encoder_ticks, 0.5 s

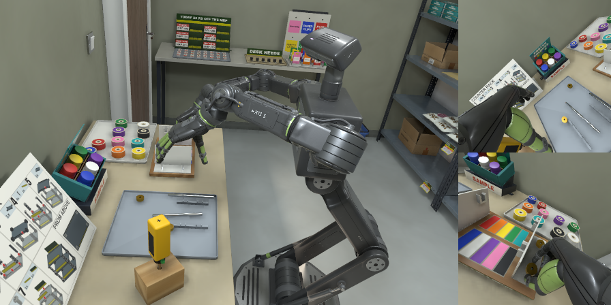R joints 73 59 -82 99 71 -47 40, 542 -231 889, -5 25 -97, 99 16 -1, 15, tips 17 26 124, 15 69 125, 6 44 74, -10 40 66, -21 39 60. L joints -13 117 30 113 98 -62 40, 449 331 1128, 1 0 -100, -100 -1 -1, 96, tips 15 12 123, 21 -106 124, 4 -106 125, -13 -107 122, -28 -104 102. Torso joints 393. Base. Camera 303 1178 1652, 2 -87 -50, -99 -8 9
2882,2723,1119,3176,2856,1511,2499,15,17,26,124,15,69,125,6,44,74,-10,40,66,-21,39,60,1905,3384,2391,3339,3159,1337,2506,96,15,12,123,21,-106,124,4,-106,125,-13,-107,122,-28,-104,102,393,0,0,2048

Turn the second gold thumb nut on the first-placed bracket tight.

2877,2721,1127,3140,2958,1529,2346,19,14,23,124,15,71,125,6,44,74,-10,40,66,-21,39,59,1905,3384,2390,3339,3159,1337,2507,96,15,12,123,21,-106,124,4,-106,125,-13,-107,122,-28,-104,102,393,0,0,2048
